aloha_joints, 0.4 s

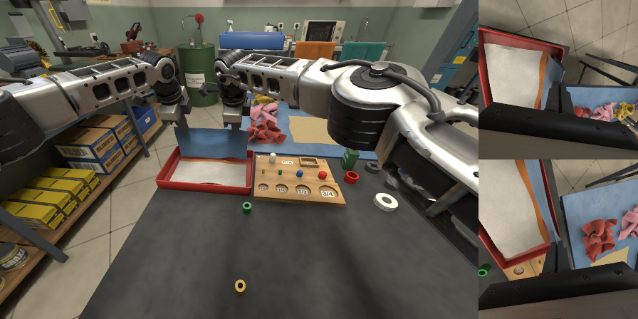R joints 99 -9 -107 34 -84 74 -41, 638 11 144, 33 -3 -94, 94 -10 34, 2. L joints 94 24 -91 55 84 -75 -64, 654 181 142, 33 -4 -94, 94 -10 33, 2. Torso joints 373. Base. Head 0 39. Camera 126 0 437, 78 0 -63, 0 -100 0
[1.636, 0.411, -1.582, 0.963, 1.465, -1.310, -1.109, 0.02, 1.730, -0.154, -1.867, 0.594, -1.473, 1.293, -0.710, 0.02, 0.373, 0.000, 0.000, 0.000, 0.000, 0.681]

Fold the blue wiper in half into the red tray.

[1.623, 0.397, -1.581, 0.937, 1.458, -1.297, -1.118, 0.00, 1.709, -0.173, -1.871, 0.550, -1.477, 1.283, -0.731, 0.00, 0.373, 0.000, 0.000, 0.000, 0.002, 0.681]
